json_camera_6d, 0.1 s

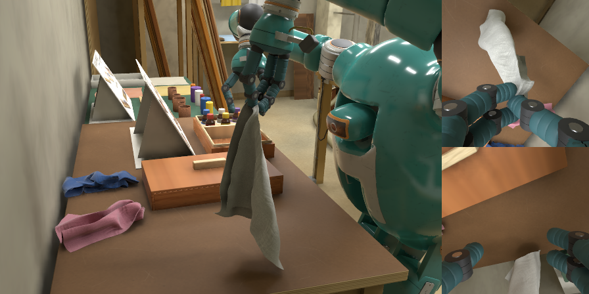R 66 -97 1054, -5 99 -12, 100 4 -8, 59, tips 0 -39 146, 12 37 147, -12 37 147. L 59 -81 744, -25 93 27, -69 3 -73, 0, tips 0 2 145, 12 -7 147, -12 -2 146. Base. Camera 502, 0 -94 -34
{"right": {"position": [0.066, -0.097, 1.054], "rotation": [0.075, 0.128, 0.989, 0.996, 0.045, -0.082], "gripper": 0.059, "thumb": [0.000, -0.039, 0.146], "index": [0.012, 0.037, 0.147], "middle": [-0.012, 0.037, 0.147]}, "left": {"position": [0.059, -0.081, 0.744], "rotation": [0.682, 0.372, -0.629, -0.685, 0.026, -0.728], "gripper": 0.000, "thumb": [0.000, 0.002, 0.145], "index": [0.012, -0.007, 0.147], "middle": [-0.012, -0.002, 0.146]}, "base": [0.000, 0.000, 0.000]}

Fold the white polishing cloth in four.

{"right": {"position": [0.065, -0.096, 1.054], "rotation": [0.076, 0.129, 0.989, 0.996, 0.044, -0.082], "gripper": 0.059, "thumb": [0.000, -0.038, 0.146], "index": [0.012, 0.038, 0.147], "middle": [-0.012, 0.038, 0.147]}, "left": {"position": [0.060, -0.081, 0.743], "rotation": [0.689, 0.370, -0.623, -0.680, 0.033, -0.733], "gripper": 0.000, "thumb": [0.000, -0.023, 0.129], "index": [0.012, 0.015, 0.135], "middle": [-0.012, 0.016, 0.135]}, "base": [0.000, 0.000, 0.000]}
